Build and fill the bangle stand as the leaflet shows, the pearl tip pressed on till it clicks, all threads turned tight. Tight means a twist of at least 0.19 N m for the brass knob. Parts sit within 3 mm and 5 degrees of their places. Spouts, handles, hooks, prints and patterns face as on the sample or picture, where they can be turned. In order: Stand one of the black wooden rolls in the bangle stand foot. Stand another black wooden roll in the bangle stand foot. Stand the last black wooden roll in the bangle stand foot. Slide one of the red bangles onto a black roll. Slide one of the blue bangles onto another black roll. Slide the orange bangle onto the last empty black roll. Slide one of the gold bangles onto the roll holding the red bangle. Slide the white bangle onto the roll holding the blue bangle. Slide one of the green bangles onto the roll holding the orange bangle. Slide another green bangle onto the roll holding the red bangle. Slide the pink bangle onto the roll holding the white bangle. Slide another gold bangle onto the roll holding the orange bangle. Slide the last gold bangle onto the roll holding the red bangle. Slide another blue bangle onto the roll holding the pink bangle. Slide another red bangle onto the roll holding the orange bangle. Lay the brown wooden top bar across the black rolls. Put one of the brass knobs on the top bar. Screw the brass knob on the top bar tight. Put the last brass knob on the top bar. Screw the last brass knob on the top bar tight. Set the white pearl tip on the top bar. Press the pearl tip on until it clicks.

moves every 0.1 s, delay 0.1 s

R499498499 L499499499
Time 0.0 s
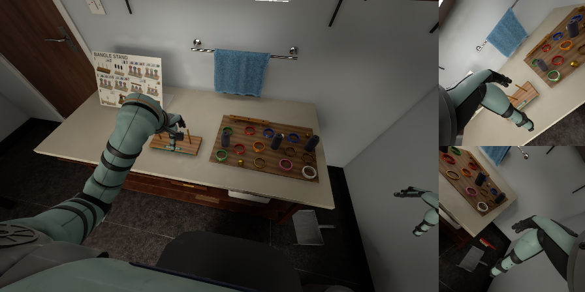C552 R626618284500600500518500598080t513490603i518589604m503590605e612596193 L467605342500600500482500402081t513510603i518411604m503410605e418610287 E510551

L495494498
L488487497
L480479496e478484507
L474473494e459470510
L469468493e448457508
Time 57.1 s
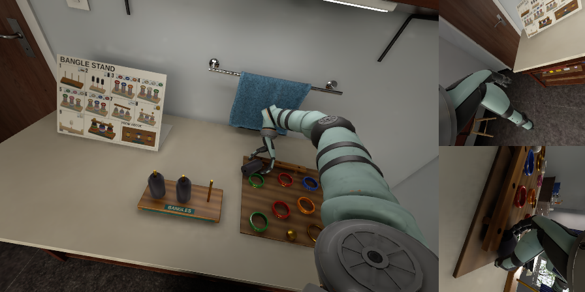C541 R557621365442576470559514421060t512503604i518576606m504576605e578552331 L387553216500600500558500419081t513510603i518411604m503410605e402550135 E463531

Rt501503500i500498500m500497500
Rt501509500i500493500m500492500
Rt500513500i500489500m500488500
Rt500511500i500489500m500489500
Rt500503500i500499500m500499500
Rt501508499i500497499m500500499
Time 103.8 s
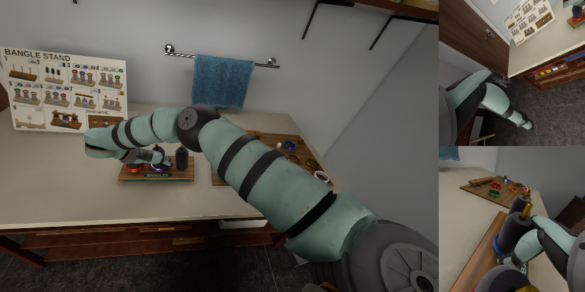C541 R465619355505591542600498493052t512507604i518572605m504572605e500547317 L388553215500600500558500419081t513510603i518411604m503410605e403550135 E463531

Rt500504500i500497500m500499500
R502499500500499500500t500499500i500501500m500501500
Rt500499500i500501500m500501500
R502497499500500500500t500498500i500502500m500502500
R502488499t500498500i500502500m500503500
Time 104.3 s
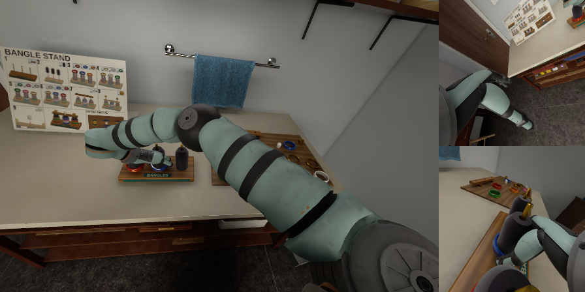C541 R465619355505591542600497494055t512505605i518574605m504574605e501547317 L388553215500600500558500419081t513510603i518411604m503410605e403550135 E463531

R501478500t500494500i500506500m500506500
R501469500t500494500
R503461499t501495500e505477502
R506455500
R510453502
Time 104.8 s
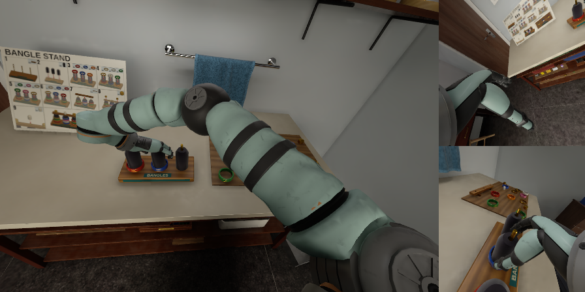C541 R465603355505591542600498494068t512499605i518580605m504579605e503538318 L388553215500600500558500419081t513510603i518411604m503410605e403550135 E463531

R522456505499501500500
R535464508498501500500
R544477510
R549489511498500500500
R551499511
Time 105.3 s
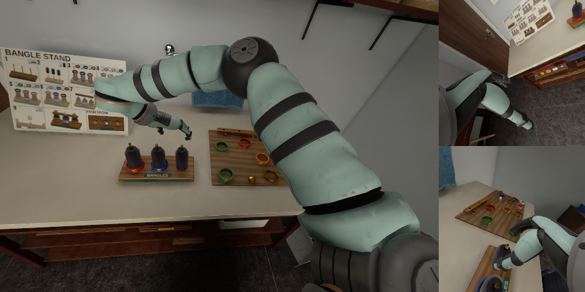C541 R481585359504591540600498494068t513498605i518580605m504580605e518520323 L388553216500600500558500419081t513510603i518411604m503410605e403550135 E463531

R551507511498500499500
R550511511498501499500
R549513511498501500500
R549515511498500500500e540510509
R549517511498500500500e538512507
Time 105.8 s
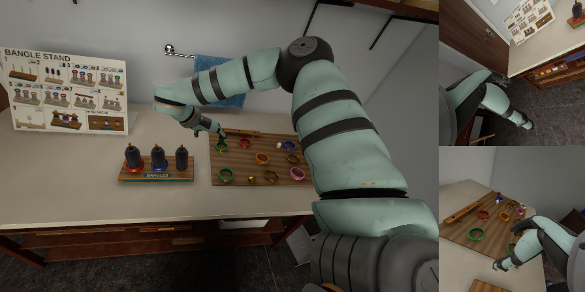C541 R508591365504593537600498494068t513498605i518580605m504580605e542517329 L388553215500600500558500419081t513510603i518411604m503410605e403550135 E463531

R549518511
R548517511499500500500
R547517510498500500500
R547517510498500500500
R548518510
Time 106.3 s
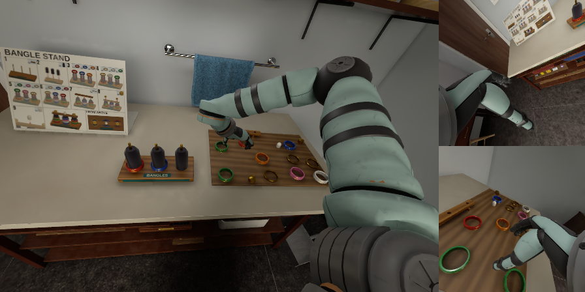C541 R535601371504594534600498494068t513498605i518580605m504580605e563522330 L388553215500600500558500419081t513510603i518411604m503410605e402550135 E463531

R547518510499500500500
R545518510498500500500
R542517509
R535515507
R528513506
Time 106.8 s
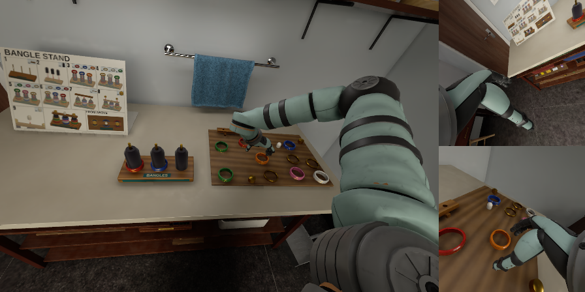C541 R559612376504595531600498494068t513498605i518580605m504580605e579528327 L387553215500600500558500419081t513510603i518411604m503410605e402550135 E463531

R519511504500500500500
R511509502
R505504500
R501500499
hold
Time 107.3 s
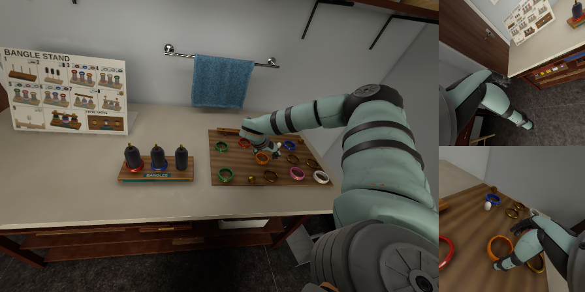C541 R566617378504595531600498494068t513498605i518580605m504580605e583531326 L387553216500600500558500419081t513510603i518411604m503410605e402550135 E463531

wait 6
R499498499
hold
R500499499
hold
hold
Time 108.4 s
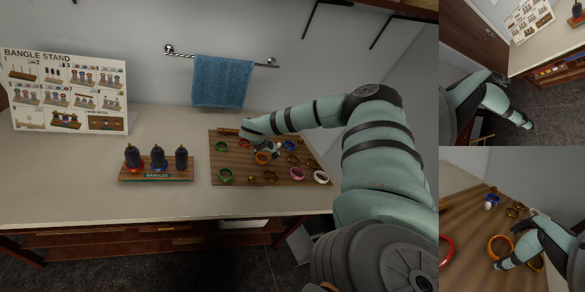C541 R566617378504595531600498494068t513498605i518580605m504580605e583531326 L387553216500600500558500419081t513510603i518411604m503410605e402550135 E463531

R501506501
R502513503499501500500
R502514504
R501511503500500500500
R501505501
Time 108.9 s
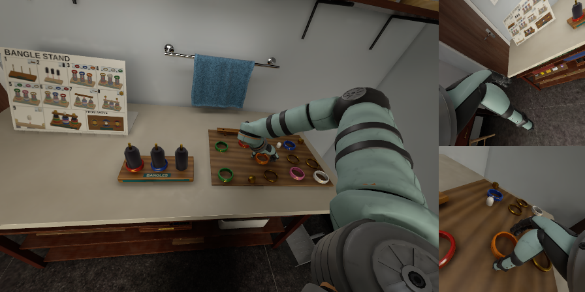C541 R566623379504595530600498493068t513498605i518580605m504580605e580533328 L387553216500600500558500419081t513510603i518411604m503410605e402550135 E463531

hold
hold
Rm499501501
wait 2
Rt500505500i500495500m500495500
Rt500510500
Rt500505500i500495500
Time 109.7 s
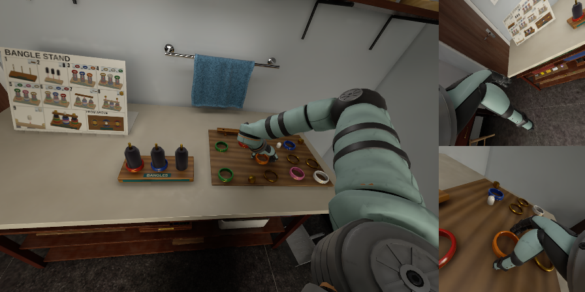C541 R566624380505595530600497493065t513501605i518577605m504579605e579534329 L387553216500600500558500419081t513510603i518411604m503410605e402550135 E463531

Rt500504500i500495500m500495500
Rt500503500i500495500m500495500
Ri500499500
Rt500499500m499495500
Rm499495500
hold
Rm500495500
Rm500495500
hold
Rt500504500i500497500m500499500
Rt500511500i500492500m500497500
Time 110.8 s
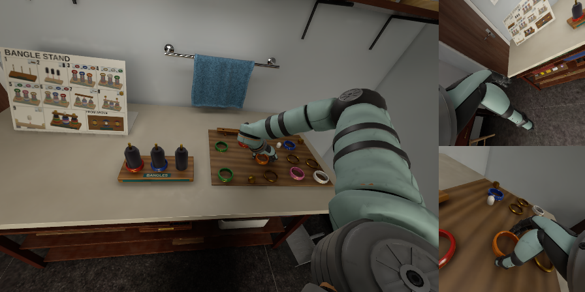C541 R566624380505595530600497493057t513504605i518574605m504575605e579534329 L387553216500600500558500419081t513510603i518411604m503410605e402550135 E463531

Rt501519499i500488500m500494500
Rt501519498i499487499m500492499
Rt501519498i499485499m500491499
Ri499484499
hold
Rt502518498
hold
R500496500
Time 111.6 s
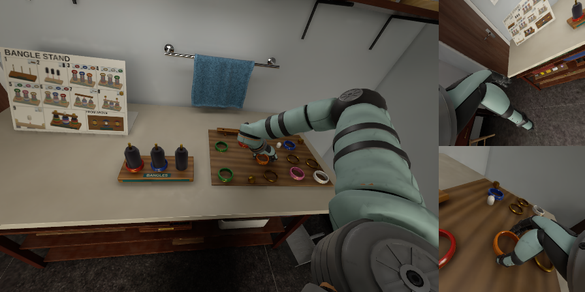C541 R566624380504595530600498493052t513508605i518572605m504573605e579534329 L387553216500600500558500419081t513510603i518411604m503410605e402550135 E463531

R500488500
R496481498
R488477495
R478475492
R467475490
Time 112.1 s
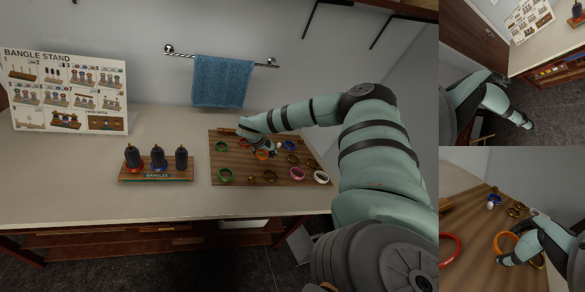C541 R562615378504595530600498494052t513508605i518572606m504572605e580531327 L387553215500600500558500419081t513510603i518411604m503410605e402550135 E463531

R460476489
R458477488
R457477487
R457477486
R457478486
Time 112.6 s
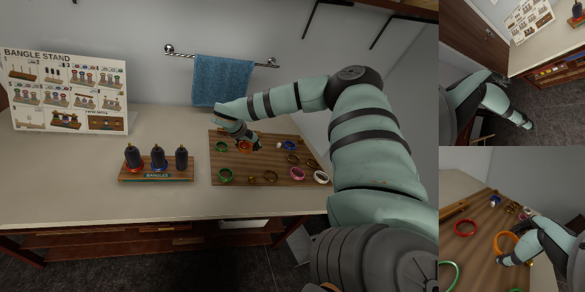C541 R540603372504595531600498494052t513508605i518572606m504572605e570525329 L388553215500600500558500419081t513510603i518411604m503410605e402550135 E463531

R456478487
R455479487
R456481487
R455482487
R455485486
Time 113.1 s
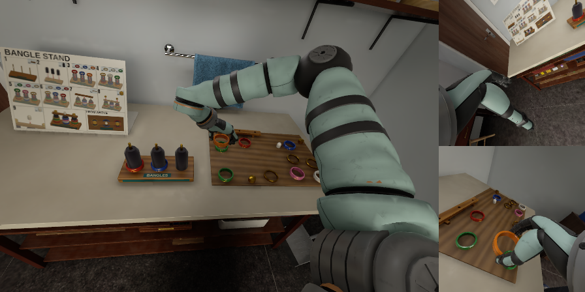C541 R515592365505595530600497493052t513508605i518572606m504572605e552519330 L388553215500600500558500419081t513510603i518411604m503410605e402550135 E463531

R455488486
R457492487
R461496489
R468500491
R477503493
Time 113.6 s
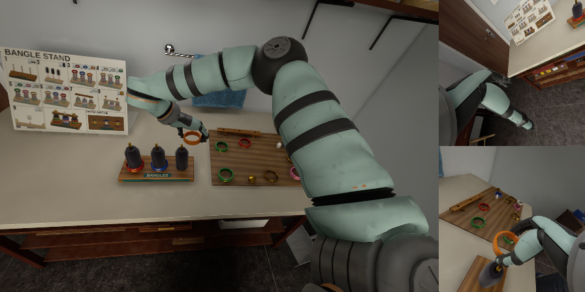C541 R491588359505595530600497493052t513508605i518572606m504572605e531519328 L388553215500600500558500419081t513510603i518411604m503410605e403550135 E463531

R487506495
R495506497
R499502499t500519498m500495500
hold
hold
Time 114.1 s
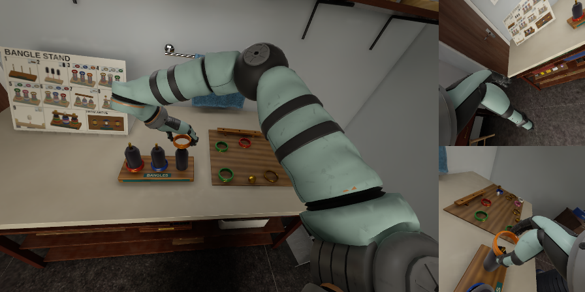C541 R485591357504595530600498493052t513508605i518572606m504572605e523522326 L388553215500600500558500419081t513510603i518411604m503410605e403550135 E463531

hold
hold
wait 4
R503498500
hold
R502499500t502519497m500494499
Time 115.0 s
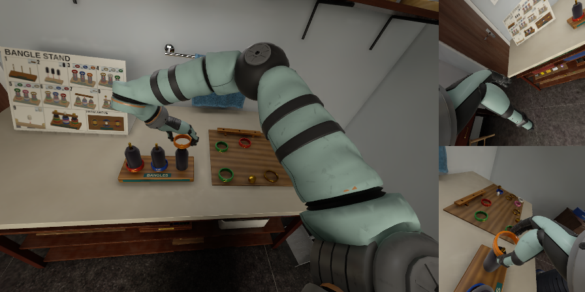C541 R485590357504595530600498493052t512508605i518572606m504572605e524521326 L388553215500600500558500419081t513510603i518411604m503410605e403550135 E463531

hold
hold
R500508500
R499518500t502518498i499487499m500495500
R500526500t502516499i499488499m500496500
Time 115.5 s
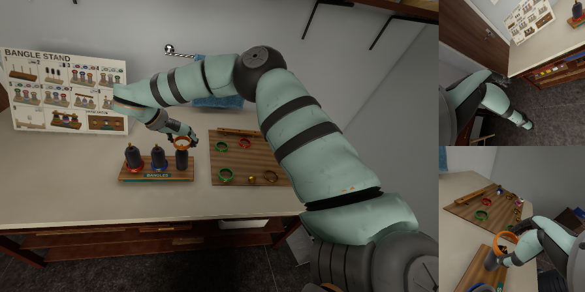C541 R485593357504595530600498493052t512507604i518572606m504572605e523523327 L388553215500600500558500419081t513510603i518411604m503410605e403550135 E463531

R500531500t502515499i499489499
R501533500t501514499i500490499
R501532499501500500500t501515499i500489499
R501527498505500500500t501516498
R501522498508500500500
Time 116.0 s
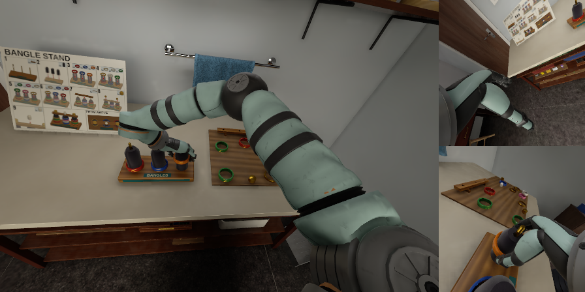C541 R484611357505595532600497493052t513507604i518572605m504572605e520534328 L388553215500600500558500419081t513510603i518411604m503410605e403550135 E463531

R501517498508500500500
R502512499506500500500t501515499
R502506499t501513499i499491499m500497499
Rt501512500
Rm500498500
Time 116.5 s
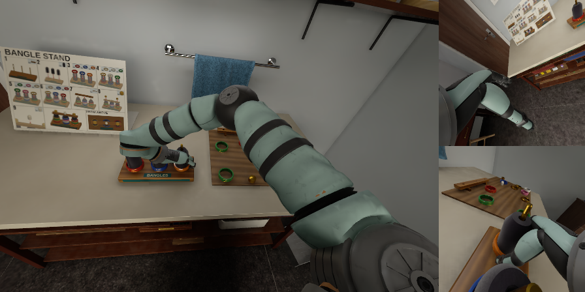C541 R484619357505591541600497493052t513507604i518572605m503572605e518541328 L388553215500600500558500419081t513510603i518411604m503410605e403550135 E463531

Ri500491500
Rt500510500i500493500
Rt500503500i500498500m500499500
Rt500499500i499500500m500500499
Rt500498500i500501500m500501500
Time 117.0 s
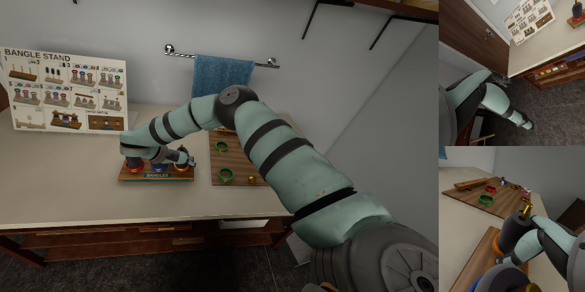C541 R484619357505591541600497493054t513506605i518572605m503572605e518541328 L388553215500600500558500419081t513510603i518411604m503410605e403550135 E463531

R501497500t500498500i500502500m500502500
R501488499500501500500t500498500i500502500m500503500
R502477499t500495500i500506500m500506500
R502467499t500495500i500506500m500506500
R502459500
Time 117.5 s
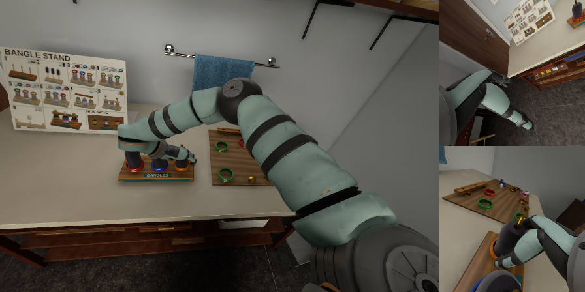C541 R484612357506591541600497492063t513502605i517577605m503577605e519537328 L388553215500600500558500419081t513510603i518411604m503410605e403550135 E463531

R507453500499499500500
R515451500498498500500
R529457501496497500500
R541466501495496500500
R549482501494495500500
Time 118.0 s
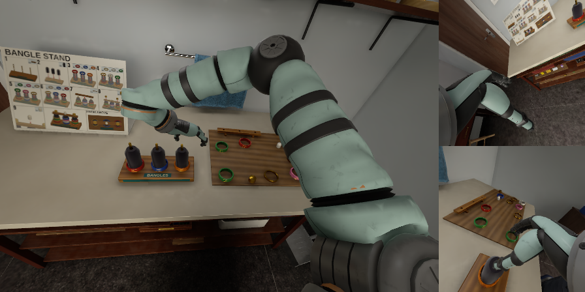C541 R493588357503593538600498496068t513499605i517580605m503580605e529518327 L388553215500600500558500419081t513510603i518411604m503410605e403550135 E463531

R554497501494495500500
R555508501493494500500
R554514501493494499500
R552518501494495499500
R551520501493495499500
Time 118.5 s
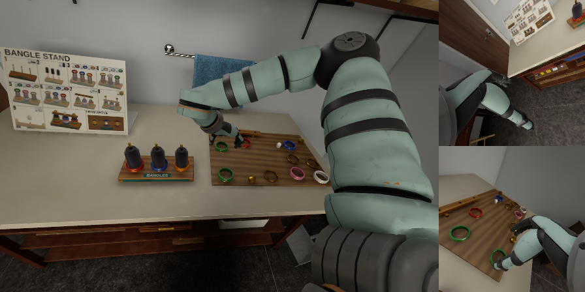C541 R522590357499596527600498508068t513499605i517580605m503580605e558513327 L388553215500600500558500419081t513510603i518411604m503410605e402550135 E463531

R551521501493494499500
R550522500494494499500e543518493
R550523500494494499500e542522491
R549523501494495498500e541521488
R547523501494495498500e534518487
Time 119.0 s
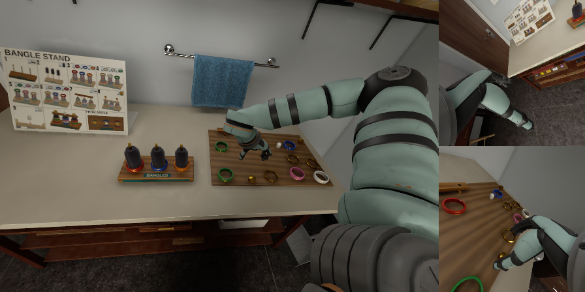C541 R549603357498599514598499520068t513499605i517580605m503580605e583522323 L387553216500600500558500419081t513510603i518411604m503410605e402550135 E463531

R545523500495495499500e528514486
R538520500497496499500e522511488
R530517500498497499500
R520514499498499499500
R512511499499499500500
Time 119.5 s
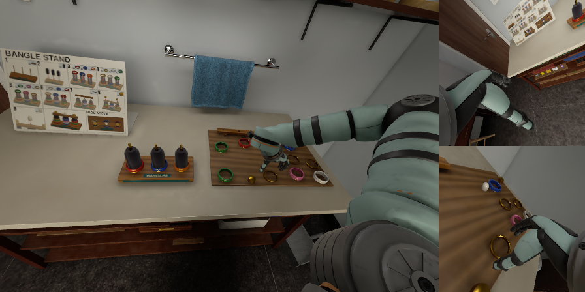C541 R569616358500600506596499527068t513499605i517580605m503580605e597529316 L387553216500600500558500419081t513510603i518411604m503410605e402550135 E463531

R505505500
R501500500500500500500
R500498499
hold
hold
hold
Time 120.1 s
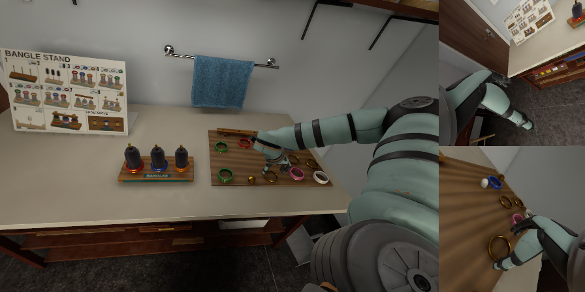C541 R571618358500600505596499527068t513499605i517580605m503580605e598530316 L387553216500600500558500419081t513510603i518411604m503410605e402550135 E463531

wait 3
R500499499
R499499499
hold
hold
R501498499
R501499499
R502507499
R502514500
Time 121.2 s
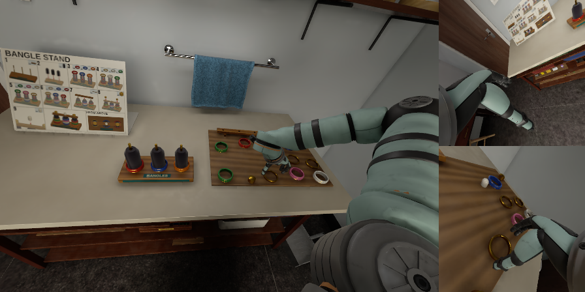C541 R571619357500600505596499527068t513499605i517580605m503580605e598530316 L387553216500600500558500419081t513510603i518411604m503410605e402550135 E463531

R501515500
R501512500
hold
R501501499
R501501499
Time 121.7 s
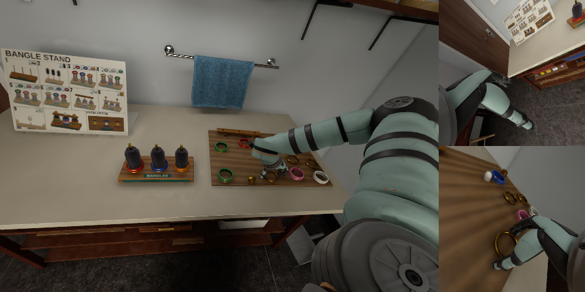C541 R571625358500600505596498527068t513499605i517580605m503580605e595532319 L387553216500600500558500419081t513510603i518411604m503410605e402550135 E463531

hold
Rt500502500i500497500m500497501
Rt500508500i500494500m500494501
Rt500510500
Rt500505500i500494500
Rt500505500i500495500m500495500
Rt500505500
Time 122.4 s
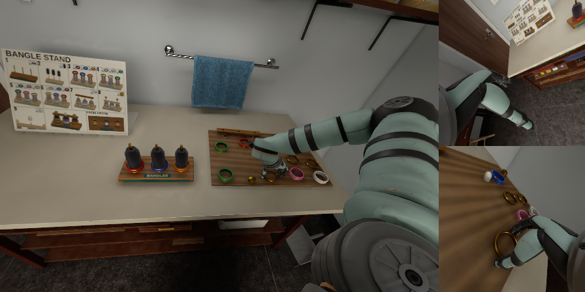C541 R571625358500600505596498527061t513503605i517574605m504580605e595532320 L387553216500600500558500419081t513510603i518411604m503410605e402550135 E463531

Rm500499500
Ri500499500
hold
Rt500508500i500495500m500496500
Rt501517499i500489499m500493500
Rt501524498i500485499m500490500
hold
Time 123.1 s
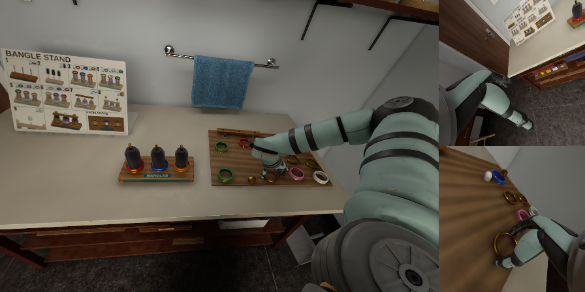C541 R571625358500600505596499527057t513504604i518570605m504579605e595532319 L387553216500600500558500419081t513510603i518411604m503410605e402550135 E463531

Rt501525497i500484498m500491500
Ri499483498m500494500
Rt502524497i499482497
hold
R501500499
R501493499
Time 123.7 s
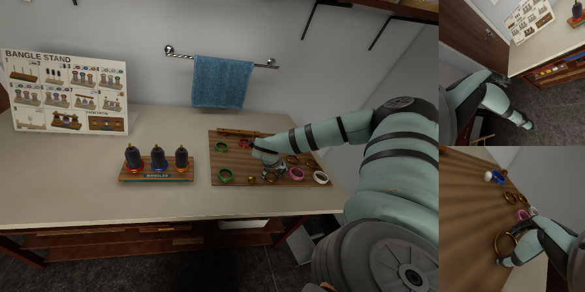C541 R571625358500600505596499527053t512506605i518570605m504573605e595532319 L387553216500600500558500419081t513510603i518411604m503410605e402550135 E463531

R499485500
R489478499501499500500
R478475498501497500500t503523497m500499500
R466476498500496500500
R457477498500496500500t503522497i499483498
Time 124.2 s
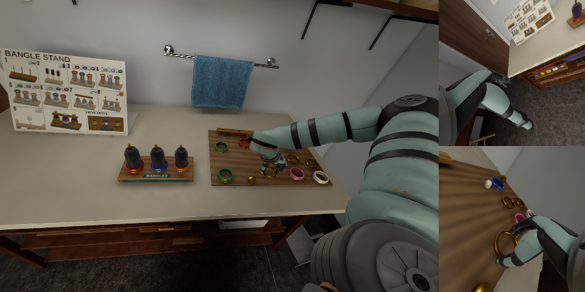C541 R566617357500600506596499529052t512507605i518570605m504572605e596530318 L387553216500600500558500419081t513510603i518411604m503410605e402550135 E463531

R452477498500495500500t503521497m500499500
R451477497500494500500i499484498
R451478497500494500500t503520498m500499500
R452479497499494500500
R452479497499493501500t502518498i499485498m500500499
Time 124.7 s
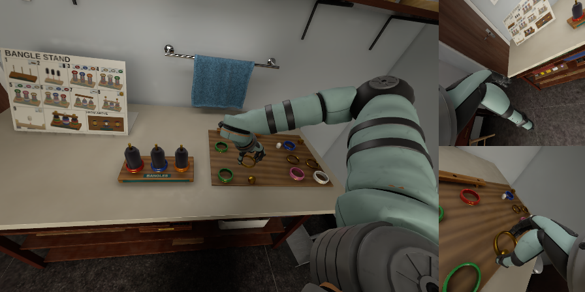C541 R540605357500600506592498539052t513507604i518571605m503572605e581526326 L387553216500600500558500419081t513510603i518411604m503410605e402550135 E463531

R451479497500493501500m500501500
R452479498500493500500i499483498
R451479498500493500500t502519498i499482498m500499501
R451480497500494501500t502520498m500496500
R451481497500493501500t502521497i500481497
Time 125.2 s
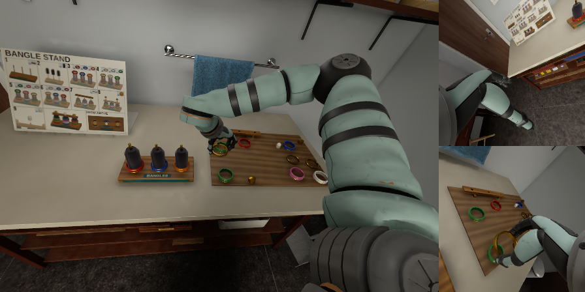C541 R513594356499600505586498550052t513507604i517571605m503573605e560521330 L387553216500600500558500419081t513510603i518411604m503410605e402550135 E463531

R451483497500493500500m500496499
R450484498501493501500t502520498i500481498
R449487498501493501500t501519498i499484499m500498500
R449491498500493501500t501518498i499485499m500499500
R448496498500494501500
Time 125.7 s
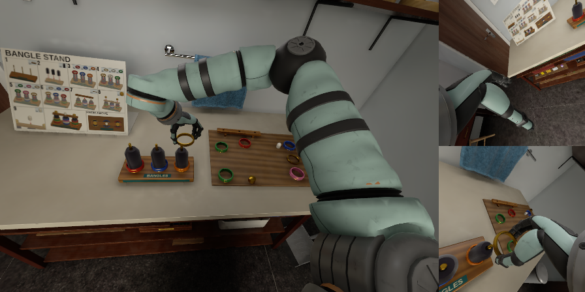C541 R484585355498600505579498561052t513507605i518571605m503571605e536518329 L387553216500600500558500419081t513510603i518411604m503410605e402550135 E463531

R449500498501494501500t502519498i500483498
R451504498501494501500t502521497i500481497m500497499
R454508498500495501500
R461509499500496501500
R470509499501496501500i499484498m500498500
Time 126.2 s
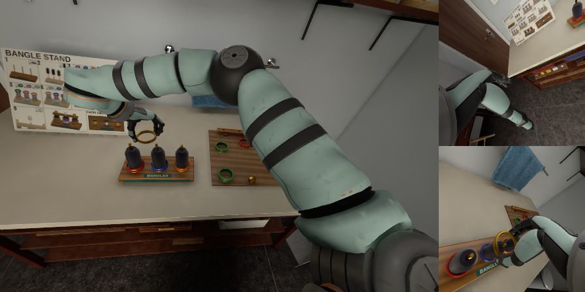C541 R456587353498600504572499569051t513507604i518571605m503571605e511524321 L388553216500600500558500419081t513510603i518411604m503410605e403550135 E463531

R480508500t501520498m500499500
R489507501t501518498i499485498
R496503500t501517498i500486498
R500500500
Rt502516499m500499500
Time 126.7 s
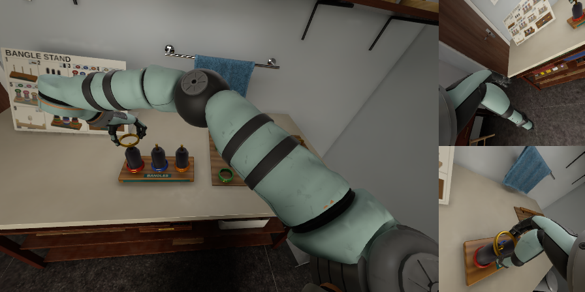C541 R445591353497600504570499571052t513507604i517571605m503572605e501531315 L388553216500600500558500419081t513510603i518411604m503410605e403550135 E463531

R502498500500499500500i499486499
hold
Ri499484498
Rt501520498i499482498m501498500
Rt501522497i500481497m501497500
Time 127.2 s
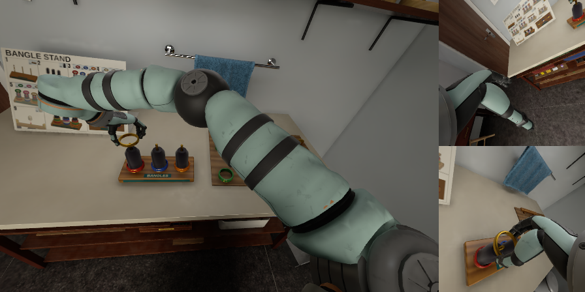C541 R445591353497600505569499572052t513507604i517571605m503572605e501531315 L388553216500600500558500419081t513510603i518411604m503410605e403550135 E463531

hold
Rt502522497
Rt502521497i499483498
hold
Rt503519498i499484499m500498500
R503499500t503518499i499485499
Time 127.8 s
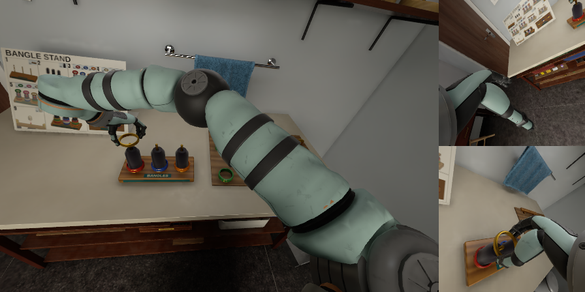C541 R445591353497600505569499572051t512507604i518571605m504572605e501531315 L388553216500600500558500419081t513510603i518411604m503410605e403550135 E463531

Rt503516499i499485499m500499500
Rt502517498i499483498
R502498499t502521497i499481497m500497499
Rt501522497i499480497
R502503499t501523497
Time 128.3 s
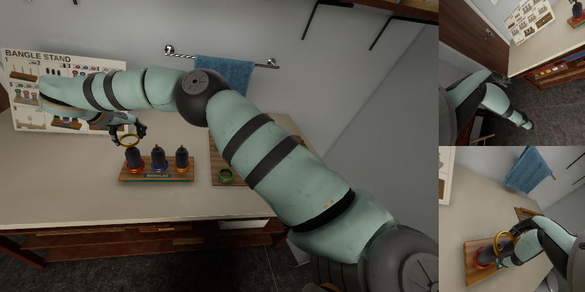C541 R445591353497600505569499572052t514507605i518571605m504572605e501531315 L388553216500600500558500419081t513510603i518411604m503410605e403550135 E463531

R501513499m500497500
R501523498
R501530498
R502531499501500501500t502522497i499481497m500498500
R502527499503500503500e501522505
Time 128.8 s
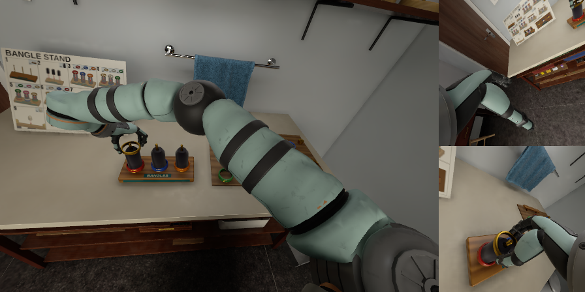C541 R445601353497600504569499572051t513507605i517571605m504572605e500537316 L388553216500600500558500419081t513510603i518411604m503410605e403550135 E463531

R502521498504500505500
R503515498506500507500
R503511499507500507500
R503510499506500506500
R503507499504500505500t502521498i500482498
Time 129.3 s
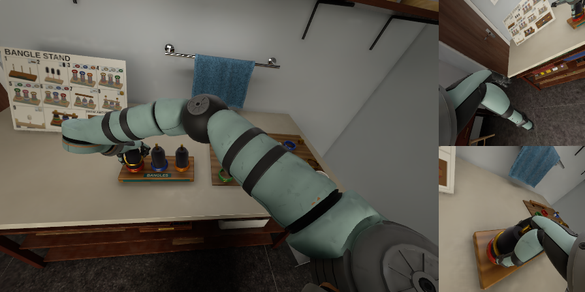C541 R445612352488598513569499572052t513507605i517571605m503572605e503543319 L388553215500600500558500419081t513510603i518411604m503410605e403550135 E463531

R502503499
hold
hold
Rt501523497i500481497m500497500
Rt501512499i500490499m500499500
